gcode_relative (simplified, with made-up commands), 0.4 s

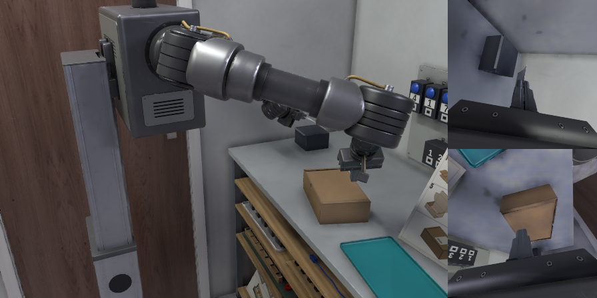R 571 -192 161, 25 46 -85, -92 38 -6, 0. L 720 323 176, 84 37 -40, 45 -7 89, 0. Base. Camera -162 -1043 707, 33 86 -39, 93 -37 -4

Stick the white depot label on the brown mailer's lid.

T1 G91 G1 X16.8 Y17.2 Z-0.2 A1.8 B0.0 C0.5 S0.0
T2 G91 G1 X-41.3 Y-104.1 Z-0.1 A0.0 B0.1 C-2.8 S0.3
